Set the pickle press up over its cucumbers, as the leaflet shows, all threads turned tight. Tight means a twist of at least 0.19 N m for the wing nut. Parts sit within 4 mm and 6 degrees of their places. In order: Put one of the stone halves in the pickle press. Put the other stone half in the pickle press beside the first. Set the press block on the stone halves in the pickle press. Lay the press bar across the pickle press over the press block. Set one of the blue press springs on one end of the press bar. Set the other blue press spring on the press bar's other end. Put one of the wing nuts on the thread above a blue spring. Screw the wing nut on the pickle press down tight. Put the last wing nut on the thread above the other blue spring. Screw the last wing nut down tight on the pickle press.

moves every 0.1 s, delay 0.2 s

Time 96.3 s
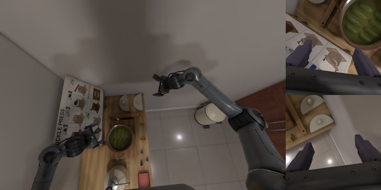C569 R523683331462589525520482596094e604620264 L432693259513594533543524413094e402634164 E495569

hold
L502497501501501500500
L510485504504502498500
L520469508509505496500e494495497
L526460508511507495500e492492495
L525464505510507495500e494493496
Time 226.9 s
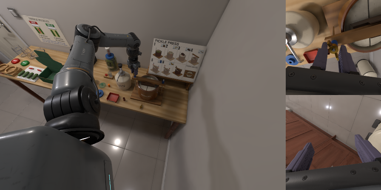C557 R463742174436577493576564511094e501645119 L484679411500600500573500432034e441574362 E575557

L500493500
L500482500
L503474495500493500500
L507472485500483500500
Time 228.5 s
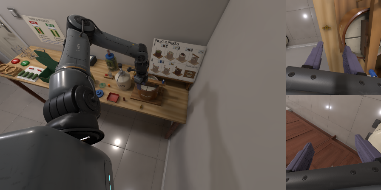C557 R463742174436577493576564511094e501645120 L498677373500600500548500587046e438567361 E575557

L500538487500446500500
L499540491501446500500
L497542494500447499500
L495545496500447499500
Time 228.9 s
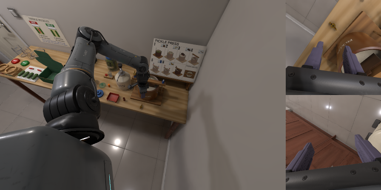C557 R463742174436577493576564511094e501645119 L499693366500600500468500595046e442578362 E575557

L494547500500449500500
L494548502500455500500
L495542503501464500500
L497532502501477500500
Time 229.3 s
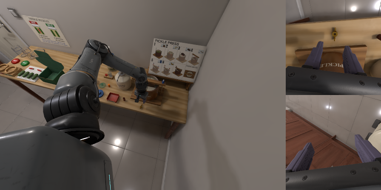C557 R463742174436577493576564511094e501645119 L498714364500600500410500543046e445592360 E575557

L499520502500489500500
L499508501500496500500
hold
hold
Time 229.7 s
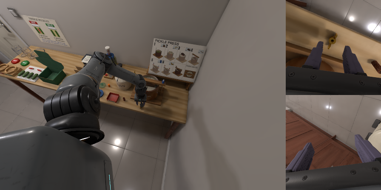C558 R463742174436577493576564511094e501645119 L496728365499600500400499506046e447604356 E575557

hold
L501508500500501499500
L502517499
L502521498e509514494
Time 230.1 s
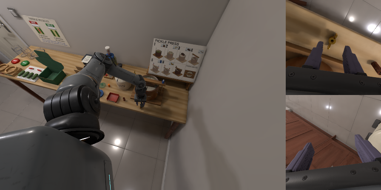C557 R463742174436577493576564511094e501645119 L496729365500600500400500505046e447604356 E575557

L502519500
L501516501
L499514500500500500460
L499509500500500500460
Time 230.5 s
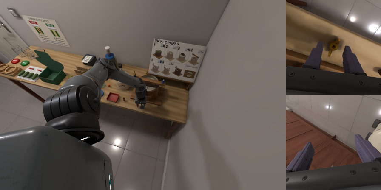C557 R463742174436577493576564511094e501645120 L497738365500600500400500506046e450610353 E575557

L500504501500500500460
hold
L500500500500500500460
L500500500500500500471
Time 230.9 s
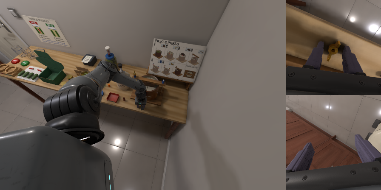C557 R463742174436577493576564511094e501645120 L497741365500600500400500506036e452613352 E575557

hold
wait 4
L499490498
L499479496
L501469493500502500500
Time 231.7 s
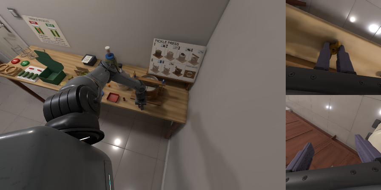C557 R463742174436577493576564511094e501645120 L497741365500600500400500506019e452613352 E575557

L505462490500504500500
L509456490500506500500
L512453492500507501500
L516452495500508501500
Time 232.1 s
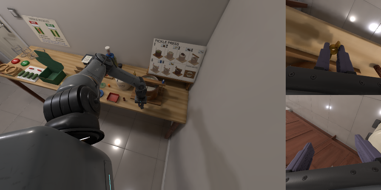C557 R463742174436577493576564511094e501645120 L497728362501600500400501509019e447603356 E575557

L518452498499509500500
L519452502499510500500
L521453505500510500500
L523455509500510500500
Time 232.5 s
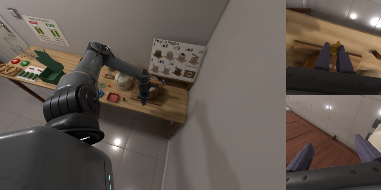C557 R463742174436577493576564511094e501645120 L504707360501600500402500521019e446591360 E575557

L524457513500510501500
L525460518500510501500
L526463522500509500500
L526468524500508500500
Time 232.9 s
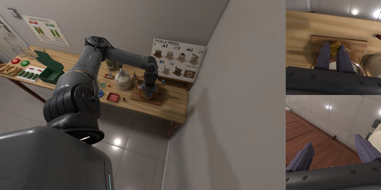C557 R463742174436577493576564511094e501645120 L514687364500600500407500536019e447586361 E575557

L525474525500507500500e523504500
L523480527500507500500e528494502
L523484529500506500500e529490501
L523487529500504500500e533489500
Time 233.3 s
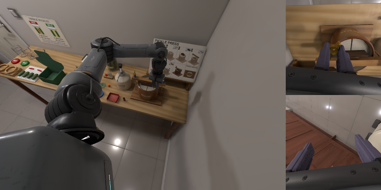C557 R463742174436577493576564511094e501645119 L525672374500600500412500548019e456588361 E575557

L525492530501503500500e538490498
L527496531501502500500e542492494
L522503522e534495492
L514510512e523498494
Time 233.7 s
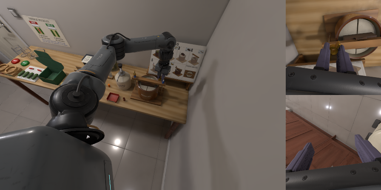C557 R463742174436577493576564511094e501645119 L535667387500600499416500554019e470583361 E575557

L506510505
hold
hold
hold
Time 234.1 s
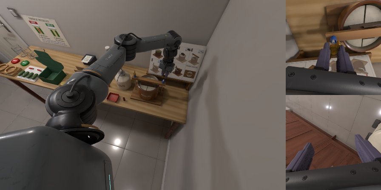C557 R463742174436577493576564511094e501645119 L542669393500600500416500555019e482582358 E575557

hold
hold
L500507501
L501514501500499499500
L501517500
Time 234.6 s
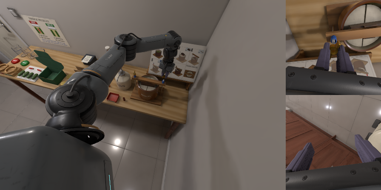C557 R463742174436577493576564511094e501645119 L542669393500600500416500555019e482582358 E575557

L500514500
L500508500
hold
hold
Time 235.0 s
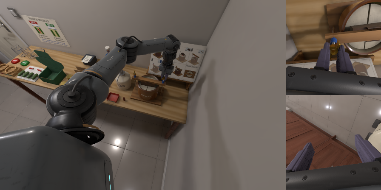C557 R463742174436577493576564511094e501645119 L542676394501600500416501554019e483585358 E575557

hold
L500501500
L500503501
L500505500500500501500
L500506500
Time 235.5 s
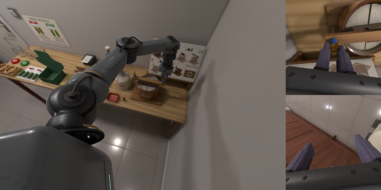C557 R463742174436577493576564511094e501645119 L542676394501600500416501554019e483585358 E575557

L500506500
L500506500
L500505500
hold
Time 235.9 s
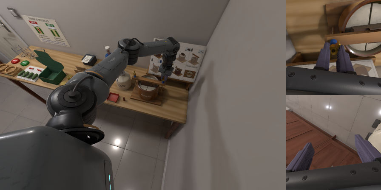C557 R463742174436577493576564511094e501645119 L542679394500600500416500554019e484586357 E575557

L500500500
hold
hold
hold
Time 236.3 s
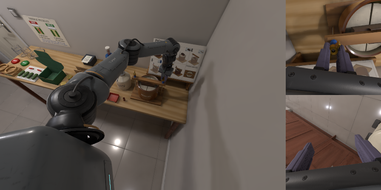C557 R463742174436577493576564511094e501645119 L542679394500600500416500554019e485587357 E575557

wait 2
L500500500500524500500
L500500500500549500500
L500500500500556500500
L500500500500557500510
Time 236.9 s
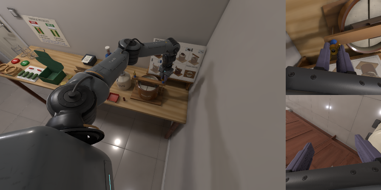C557 R463742174436577493576564511094e501645119 L542679394500600500432500573019e485586357 E575557

L500500500500557500505
L500500500500557500500
L500500500500557500500e500491500
L501500500500556500500
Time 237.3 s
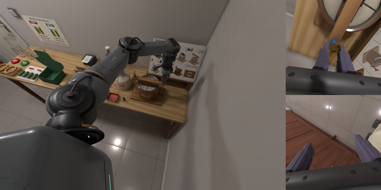C557 R463742174436577493576564511094e501645119 L542679394500600500512500599028e485584357 E575557

L500500500500556500500
L500500500500557500500
L500500500501557500500
L500500500501557500500
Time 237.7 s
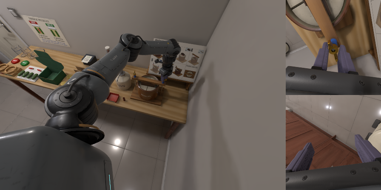C557 R463742174436577493576564511094e501645119 L542679394500600500584500555025e486581357 E575557

L500500500500557500500e502491500
L500500500500556500500
L500500500500556500500
L500500500500557500500
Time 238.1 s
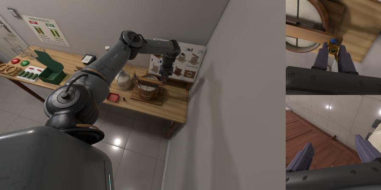C557 R463742174436577493576564511094e501645119 L542680394500600500596500471025e486578357 E575557

L500500500500557500500
L500499500500556500500e500498500
L500499500500557500500
L500500500500557500500e500501500
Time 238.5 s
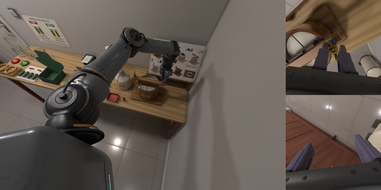C557 R463742174436577493576564511094e501645119 L542680394500600500540500408025e487575357 E575557

L500500500500557500500
L500500500500549500535e500500500
L500500500500508500500
L500500500500465500500
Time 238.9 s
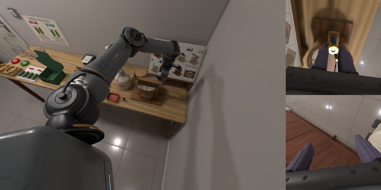C557 R463742174436577493576564511094e501645119 L542679394500600500457500410025e487575357 E575557

L500500500500446500500
L500500500500442500500
L500500500500442500500
L500500500500442500500
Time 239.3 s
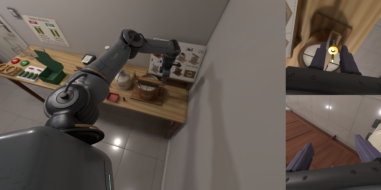C557 R463741174436577493576564511094e501645119 L542679394500600500506500400040e486577357 E575557

L500500500500442500500
L500500500500442500500
L500500500500442500500
L500500500500442500500
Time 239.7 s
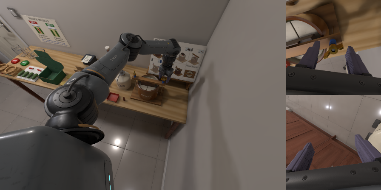C557 R463741174436577493576564511094e501645119 L542679394500600500581500441060e485581357 E575557

L500500500500442500500
L500500500500443500465
L500500500500443500500e499503499
L500501500500446500500
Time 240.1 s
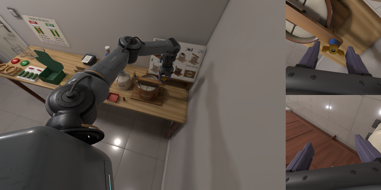C557 R463741174436577493576564511094e501645119 L542679394500600500597500526060e485584357 E575557

L501500500500465500500
L500500500500489500500
L500500500500520500500
L500500500500546500500
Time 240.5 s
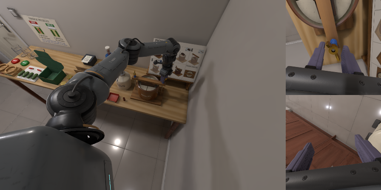C557 R463742174436577493576564511094e501645119 L542679394500600500562500578031e485586357 E575557

L500500500500557500500
L500500500500559500500
L500500500500559500500
L500500500500559500500e501491500
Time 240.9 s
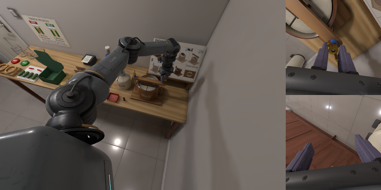C557 R463742174436577493576564511094e501645119 L542679394500600500597500522025e485584357 E575557

L500500500500559500500
L500500500500559500500
L500500500500558500500
L500500500501558500500
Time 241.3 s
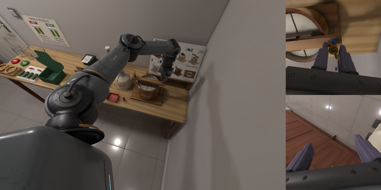C557 R463742174436577493576564511094e501645119 L542680394500600500578500437025e486581357 E575557

L500500500501559500500
L500499500500559500500
L500499500500558500500
L500500500500550500535e503491500
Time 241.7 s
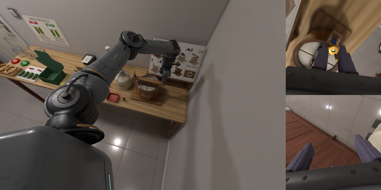C557 R463742174436577493576564511094e501645119 L542680394500600501499501400025e486579357 E575557

L500500500500509500500
L500500500500465500500
L499500500500446500500
L500500500500442500500
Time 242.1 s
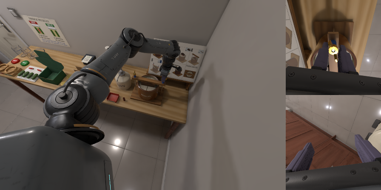C557 R463742174436577493576564511094e501645119 L543679394501600500463501407031e487576357 E575557

L500500500499442500500
L500500500500442500500
L500500500500442500500
L500500500500442500500
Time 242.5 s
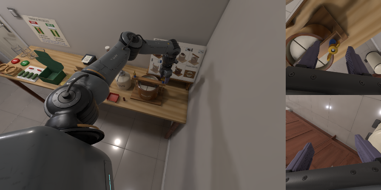C557 R463742174436577493576564511094e501645119 L542679394500600500548500412060e486580357 E575557

L500500500500442500500
L500500500500443500500
L500500500500443500500e499503499
L500500500500442500465
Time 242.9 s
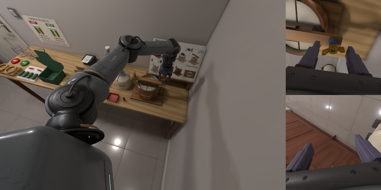C557 R463742174436577493576564511094e501645119 L542679394500600500598500482060e485583357 E575557

L501500500500442499500
L500501500500446500500
L499500500500465500500
L500500500500485500500
